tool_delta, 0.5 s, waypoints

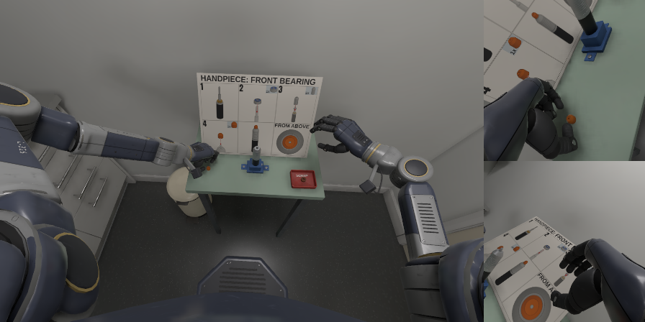R 233 491 384, -47 71 52, -47 -71 53, 40, tips 15 19 124, 21 74 126, 4 74 125, -13 75 122, -28 77 110. L -131 675 391, 0 100 0, -68 0 -73, 15, tips 18 -26 107, 17 -68 108, 6 -44 74, -10 -40 66, -21 -39 60. Base. Head 3 58. Camera 693, 0 85 52, 100 0 0

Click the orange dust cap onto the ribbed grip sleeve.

R500500500t500500500i500500500m500501501r500499500l500500500 L499500520500500500500t500501500i500500500m500500500r500500500l499500500 B500500500
